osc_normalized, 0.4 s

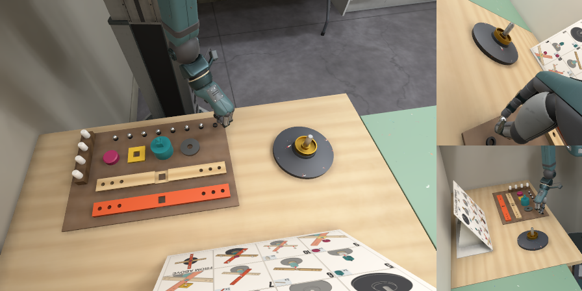R 355 339 41, 0 0 -100, 68 73 0, 2, tips 15 33 124, 16 57 126, 6 44 68. Base. Camera 774 392 605, -51 -9 -86, -9 99 -5

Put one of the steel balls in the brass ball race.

[0.216, 0.485, 0.112, -0.004, 0.002, 0.067, 1.00, 0.000, 0.000, 0.000, 0.000, 0.000, 0.000, 0.001, 0.001, -0.025, 0.000, 0.000, 0.000]
